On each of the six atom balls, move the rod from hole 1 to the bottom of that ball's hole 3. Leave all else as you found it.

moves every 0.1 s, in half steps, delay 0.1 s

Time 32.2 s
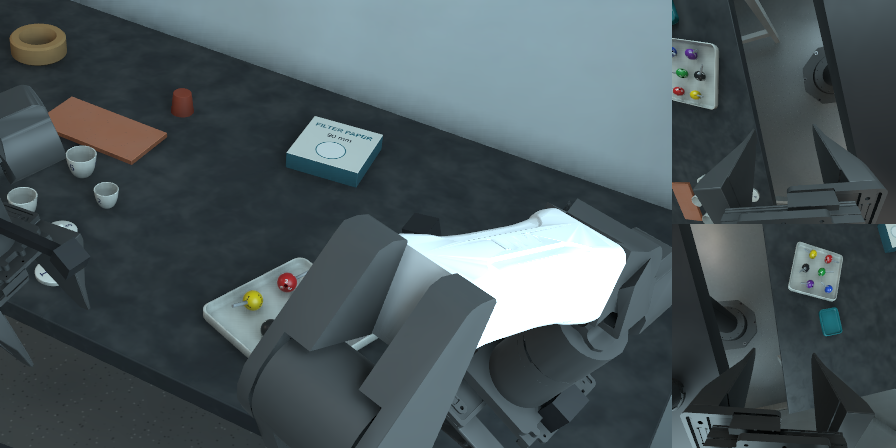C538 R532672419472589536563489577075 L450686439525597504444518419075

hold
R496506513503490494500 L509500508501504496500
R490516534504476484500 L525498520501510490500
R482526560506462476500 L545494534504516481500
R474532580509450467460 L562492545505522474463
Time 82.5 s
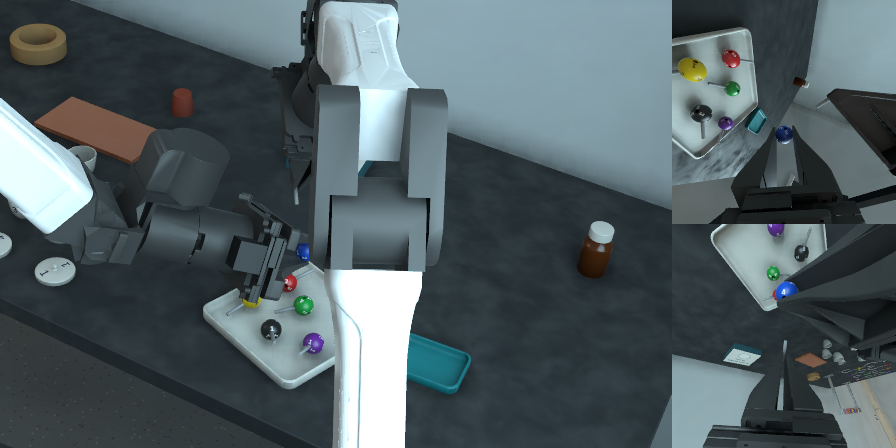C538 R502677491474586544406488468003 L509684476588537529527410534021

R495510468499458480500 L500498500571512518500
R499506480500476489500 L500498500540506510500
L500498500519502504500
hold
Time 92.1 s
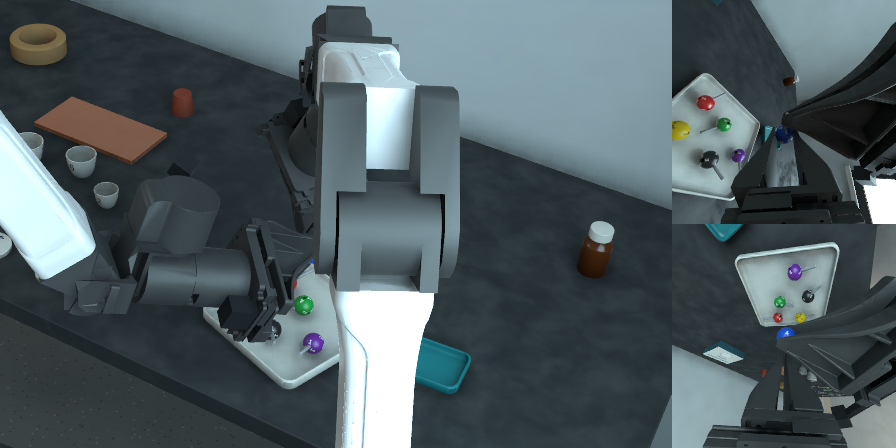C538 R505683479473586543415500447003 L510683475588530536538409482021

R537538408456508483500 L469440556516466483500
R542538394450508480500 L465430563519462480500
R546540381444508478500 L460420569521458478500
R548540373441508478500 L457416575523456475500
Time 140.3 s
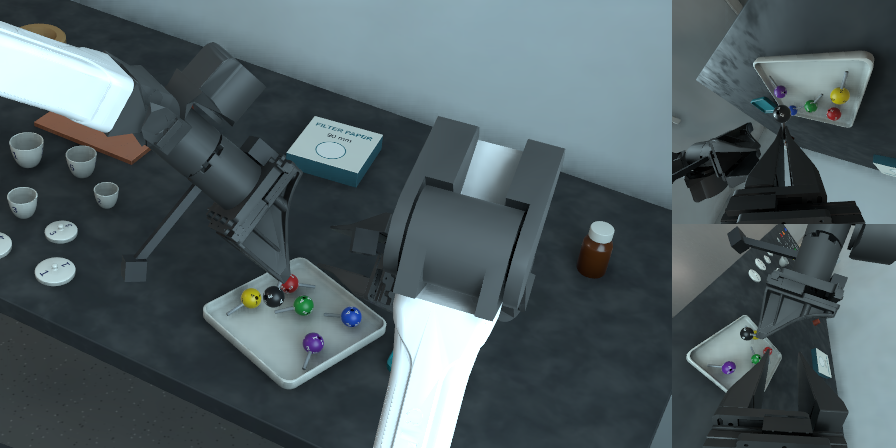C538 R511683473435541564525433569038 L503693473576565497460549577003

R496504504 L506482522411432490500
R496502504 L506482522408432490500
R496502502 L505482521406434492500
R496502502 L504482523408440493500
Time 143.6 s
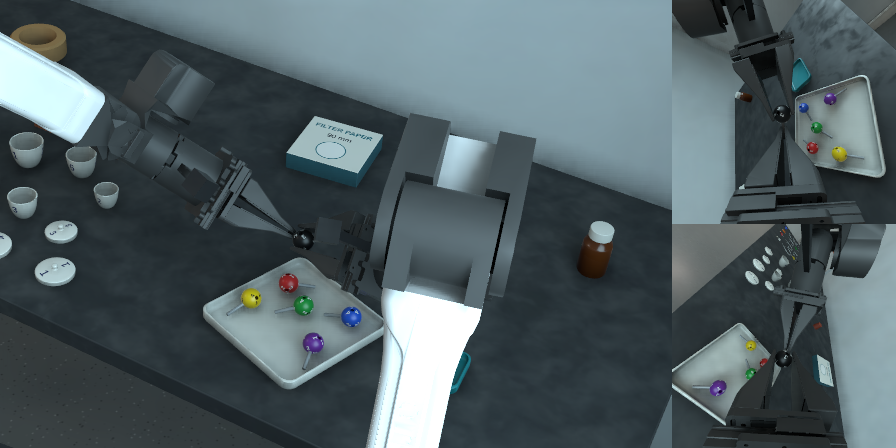C538 R503684477435541564525432569022 L504687482584554496453571448003

R495494487499494504500 L491522536507486510500
R494492486500492506500 L489526541509484511500
L487528546509482511500
R492490485500492508500 L486530547510480512500
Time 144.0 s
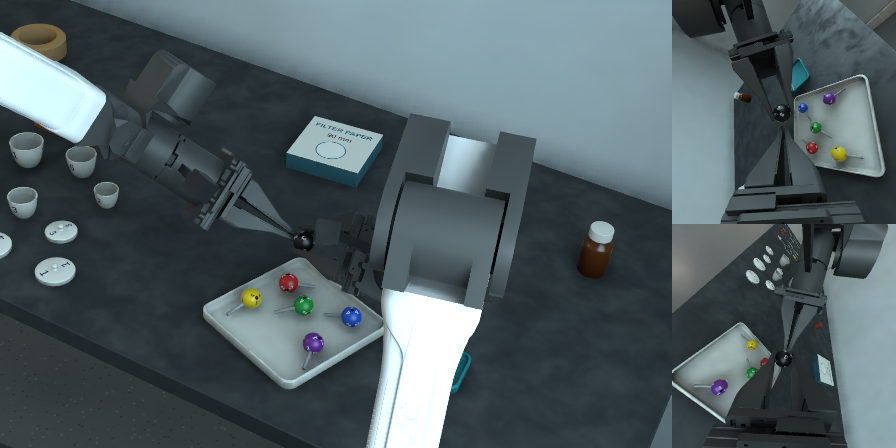C538 R504684477436542564525432569022 L504687483584554497452571448003

L485530549
L488526539506484511500
R494492492
hold
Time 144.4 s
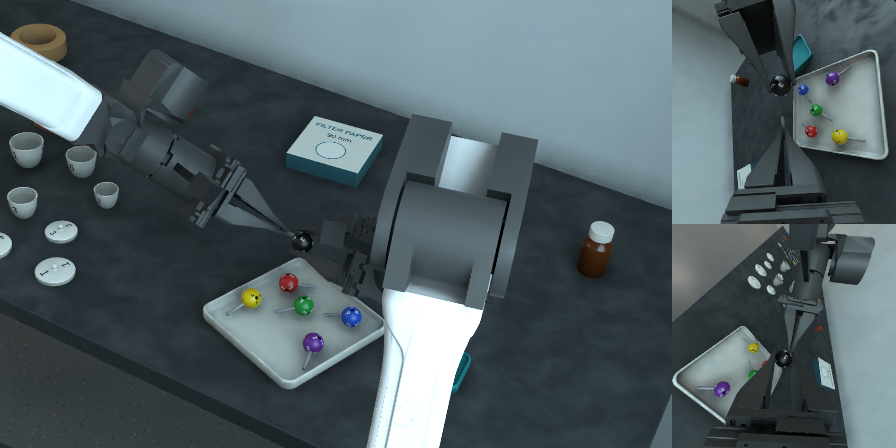C538 R503683476433540563525433570022 L502691488581558505453570447003

L499504504
R498498496497496503500 L500502506506500503500
R500498497486498506500 L502496516524508501500
R500500500473500511500 L508484524547520500500
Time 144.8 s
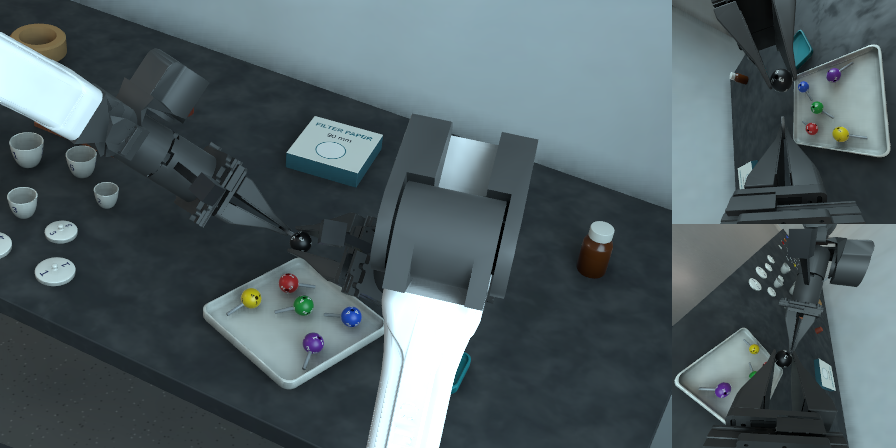C538 R503683475432540562525434571022 L502691489581559507452572449003

R501502501459502517500 L516462526572534499500
R501502501450504521500 L522442521591542500500
R500502503444504522500 L521436504600542501500
R500500503443506520500 L519434482603540501500
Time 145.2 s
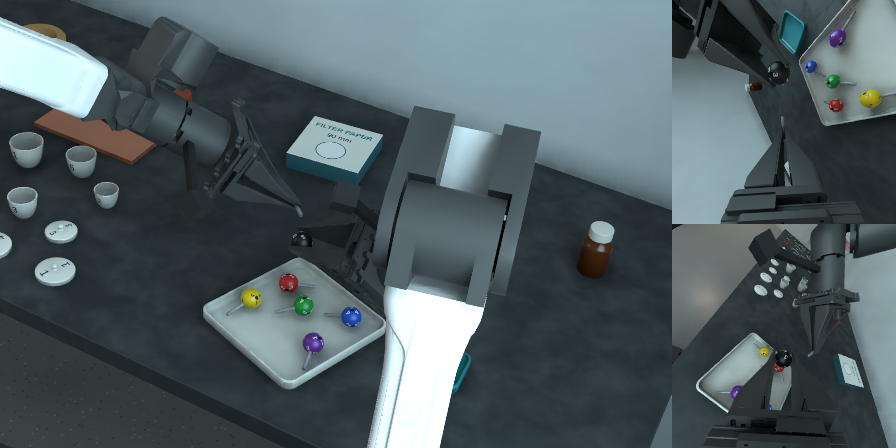C538 R503683476429548551532457585022 L505683493584553515447585499003

R502500504443506520500 L514446464605538502500
R502500504444506522500 L508464453603534504500
R502500504452504518500 L501482455588526503500
R503500503464504512500 L495492465568518504500
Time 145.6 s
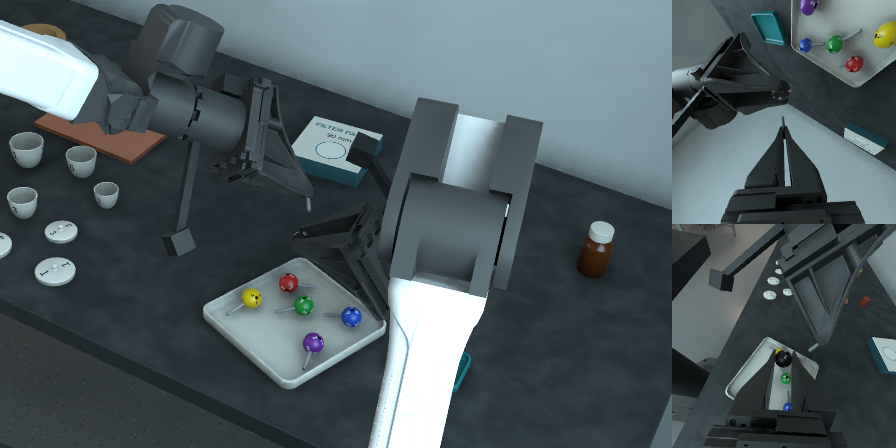C538 R504683477424555535538494592022 L508675486588541526453562562003

R501500501479502508500 L496496477540510502500
hold
hold
hold
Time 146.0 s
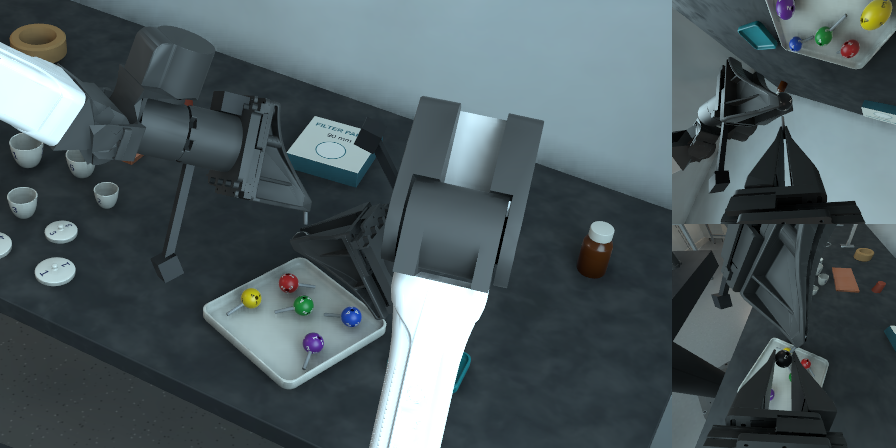C538 R504683477422556529539507592022 L507675482589536529456545578003

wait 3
L497502500
L497508500499498499500
L497508500
L500506500500498497500
L500510497
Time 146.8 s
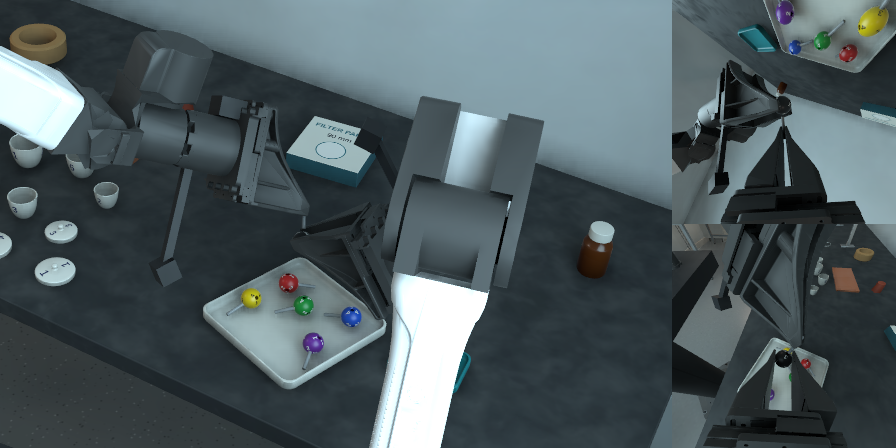C538 R504683477422556529539507592022 L507676482589536529456546577003

L501510496
L500512494
L500514494
L498516496
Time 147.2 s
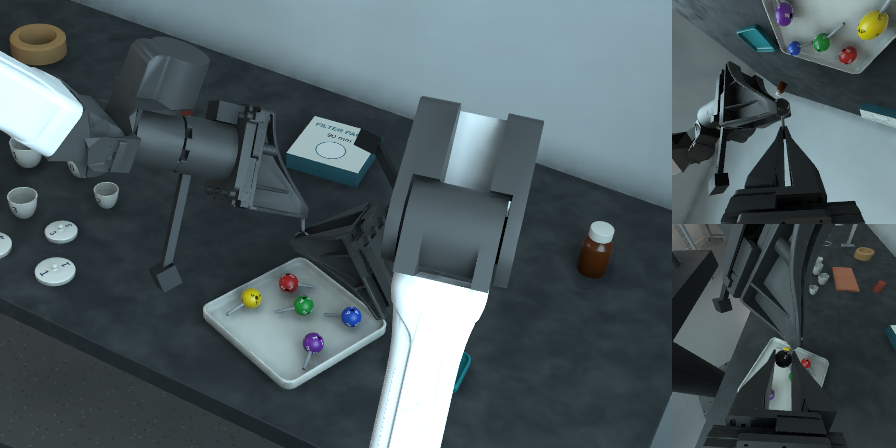C538 R504684477422556529539507592022 L507677481589534530457546577003

L498514496
hold
hold
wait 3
R499492501503500503500 L497514497495502506500
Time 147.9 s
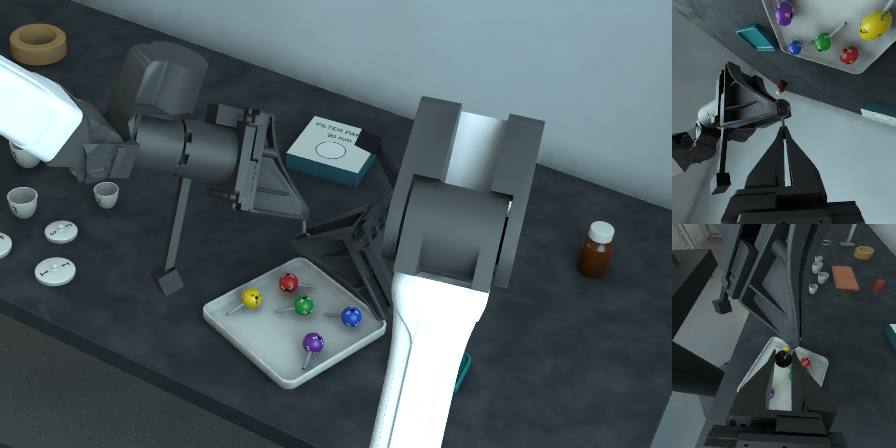C538 R504684477422556529539507592022 L507677481590533530457546578003

R500486503506500503500 L494516495490504507500
R499478507509500505500 L490530482486506512500
R496468510512500511500 L485548467484508517500
R493460513515498514500 L476564458479510522500
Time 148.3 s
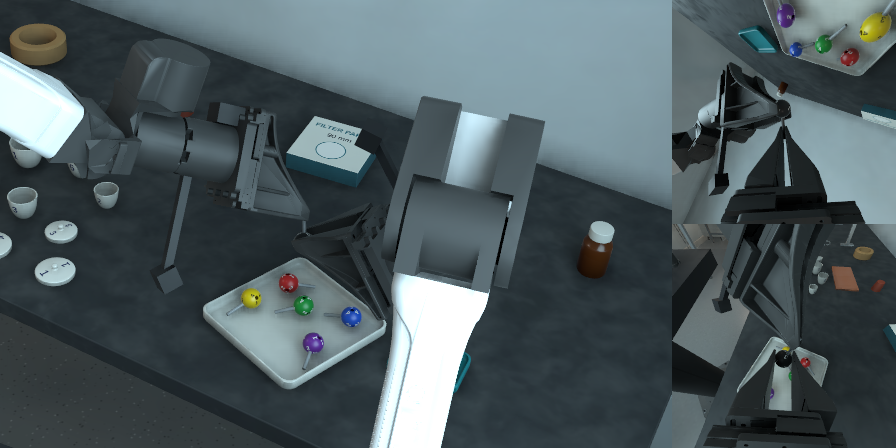C538 R504683477422556529539506592022 L507678480590535528458547577003

R492450517520498516500 L470578450475512526500
R492442520525498518500 L464588442473512532500
R489436523528496520500 L460598435469514536500
R489432523528496523500 L458600431467514538500
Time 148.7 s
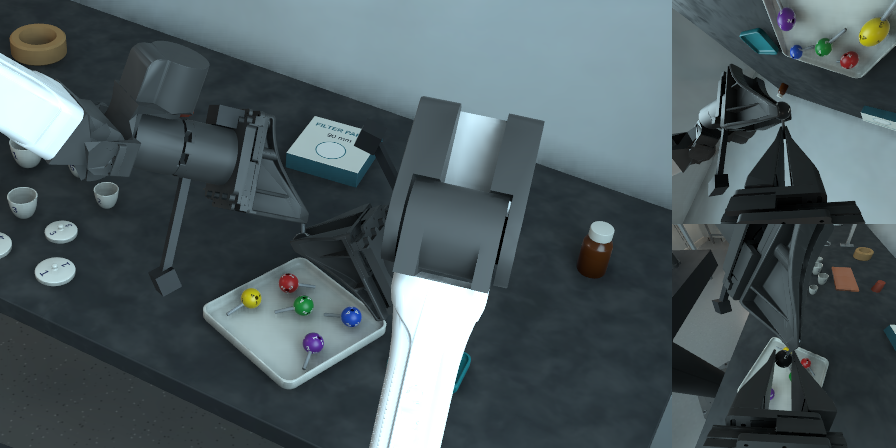C538 R504683477422555530539506592022 L507679479590536527458548577003

R492428523529496525500 L455602428466516539500
R492430523 L454600429
R491430522
L455598431466514539500
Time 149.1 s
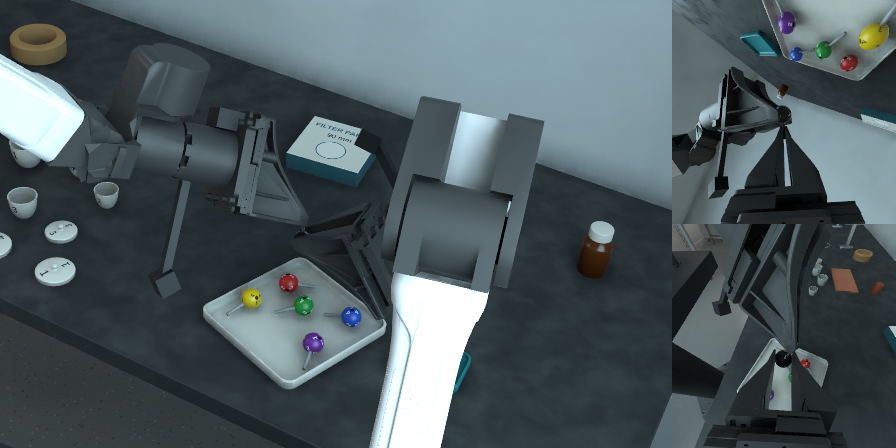C538 R503682477422554530539505592022 L507680479590536526458548577003

hold
hold
R493458513517498514500 L469562460480508525500
R496484507506498505500 L485526486492500512500
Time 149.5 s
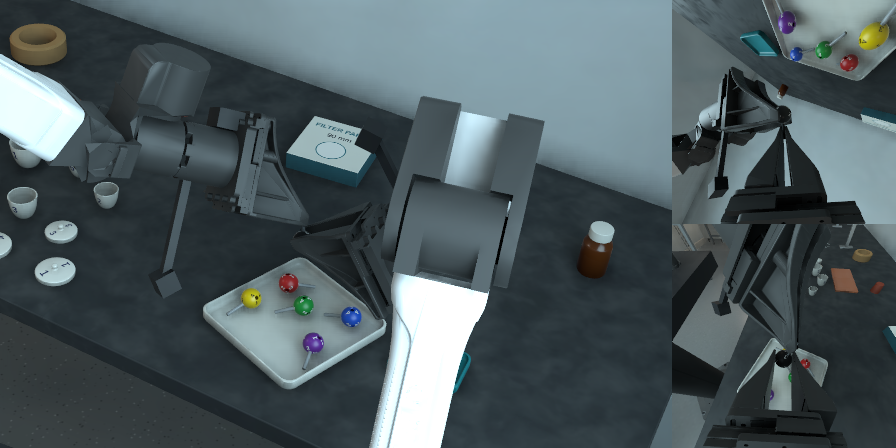C538 R503683477422555530539505592022 L507680479589536526458548577003

R500504500499500499500 L496498507500496500500
R503516494493500496500 L502478521507494493500
R503518491493500496500 L502476521508494491500
R501516493493500496500 L506476514
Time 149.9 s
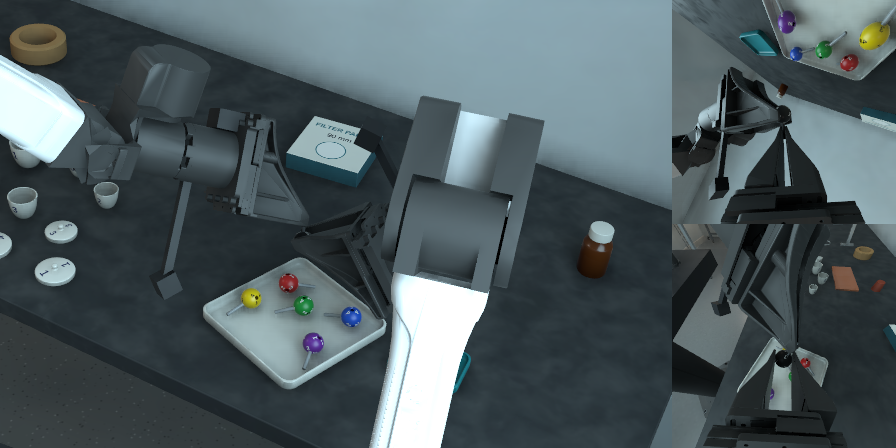C538 R504684477422556529539507592022 L507678481589534529457547577003

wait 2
R501504499499502499516 L504494501503500497500
R504494501501502501500 L503508491497502503500
R521486495503500500500 L498512496493500504500
R538484483501500496500 L494514503486494506500
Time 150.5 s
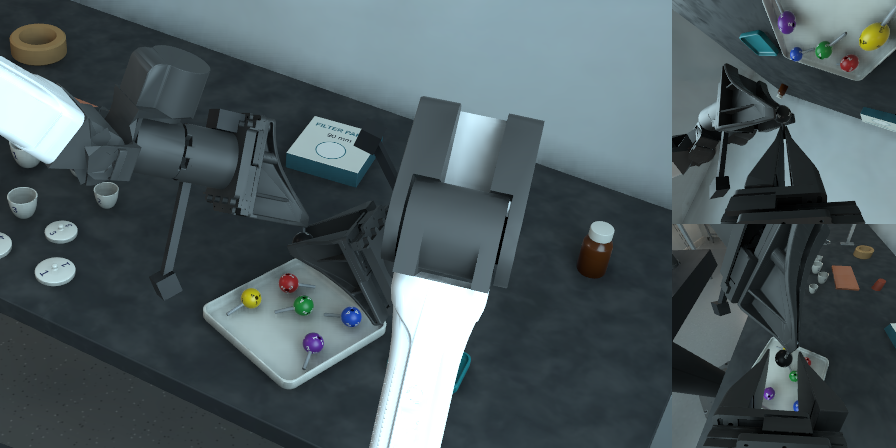C538 R504684477422556529539507592038 L507679480589535528457548577003

R550486470501506482500 L489526498464482510500
R552492459499512463500 L481542494441470513500
R549494450500518453500 L476554488428462518500
R545496446500520450500 L477556487427458519500
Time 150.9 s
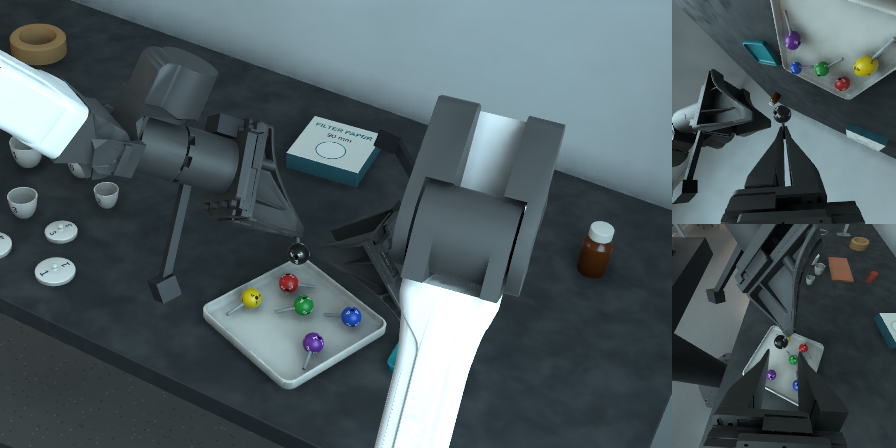C538 R512681472430564532543502590038 L505683480584546528447560561003

R543496442500522450500 L474554487427454522500
R541496442501522452537 L474554487430450522500
R539494441501524452500 L475554485433446525500
R538494442500526453500 L480556486439446525500
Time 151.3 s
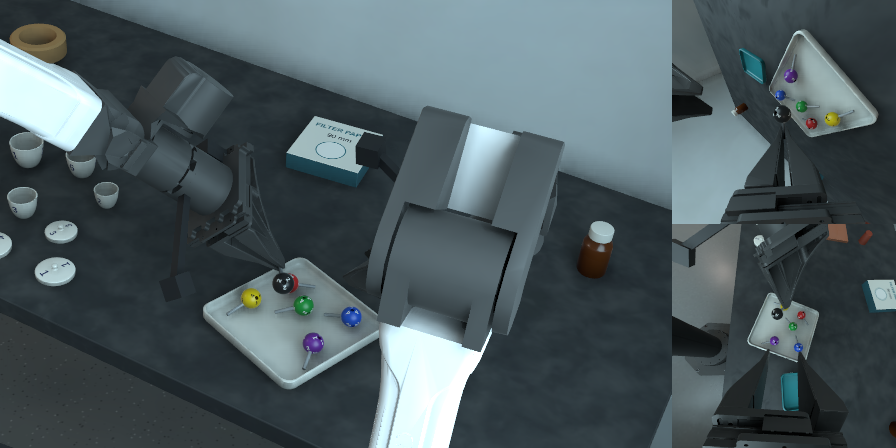C538 R520681461458582539552487584042 L501693477570568523429569512003

R537496449502526458500 L486550489451454520500
R531496458503522465500 L493546490465464517500
R522498474502514477500 L497546494482480510500
R511498488 L500546500493490504500
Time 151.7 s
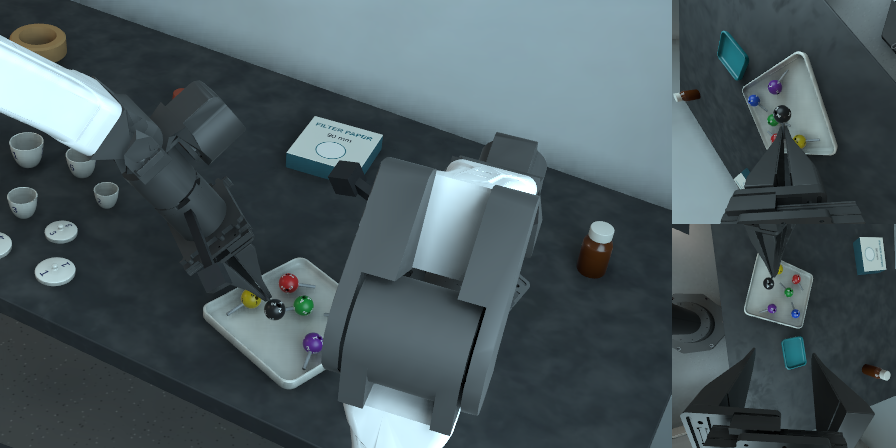C538 R526680452488589544559470575075 L498703474554583516423556468003

L499538501
R500498500500502500500 L499526501
R500500500 L500516503
L500510503
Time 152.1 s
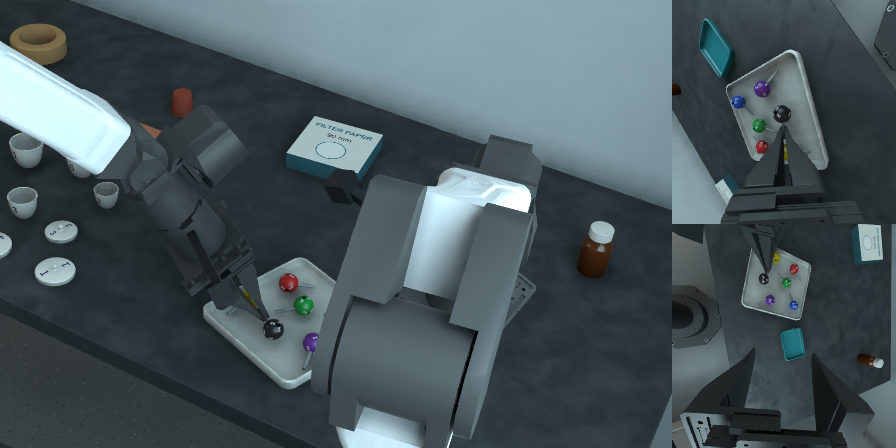C538 R527679450493589545559468574075 L498709474551584515424553463003

hold
hold
L501504501500500500515
hold
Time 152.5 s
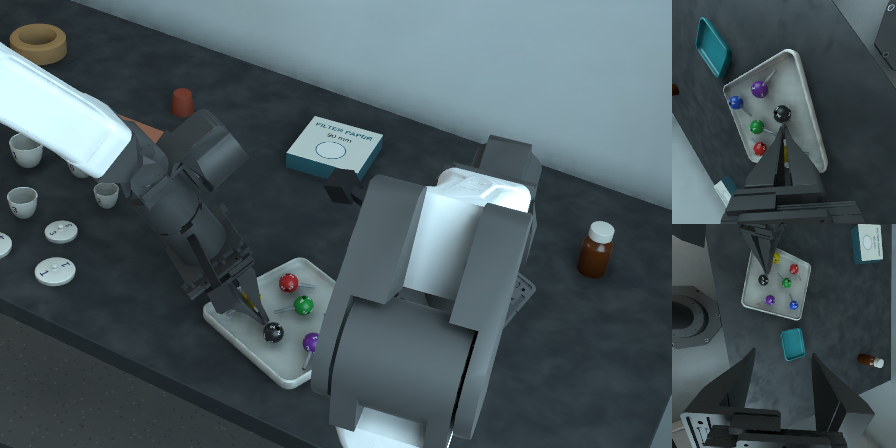C538 R527679450493589545559468574075 L498710474551584515424553463003

hold
hold
hold
hold
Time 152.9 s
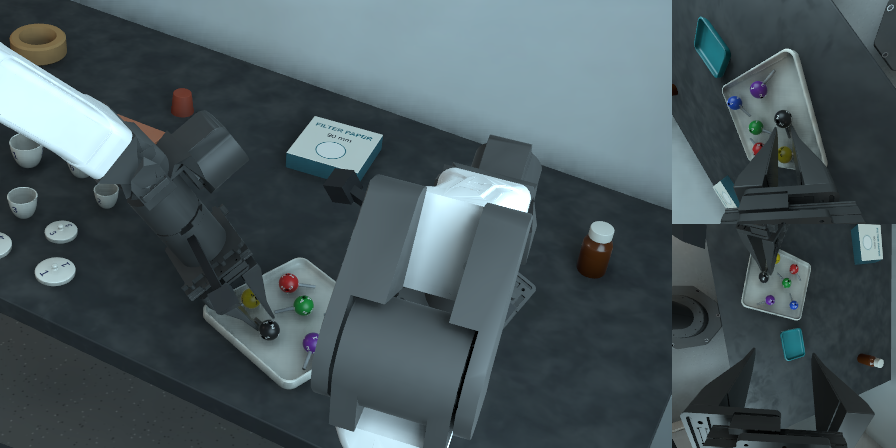C538 R527679450493589545559468574075 L498711474551585515424553463018

hold
hold
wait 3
L490486505
L480474509
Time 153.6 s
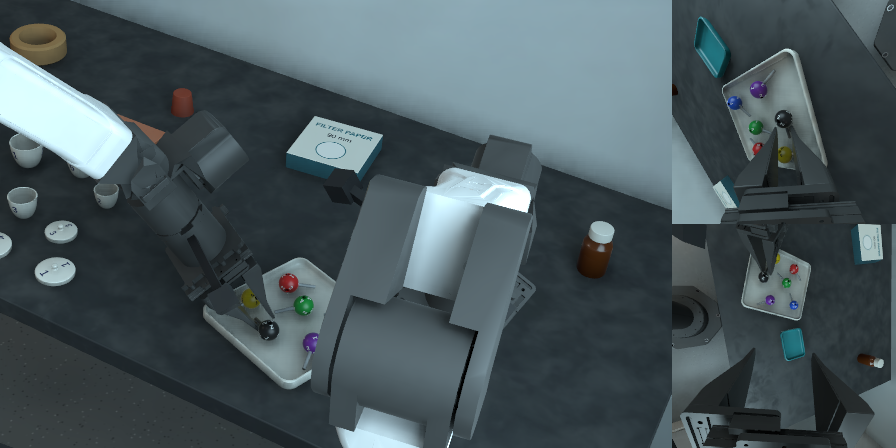C538 R527679450493589545559468574075 L497710474551584515424553463018

L471462508499502499500
L466458507500502500500
L469450504503498503500
L472442501506496505540
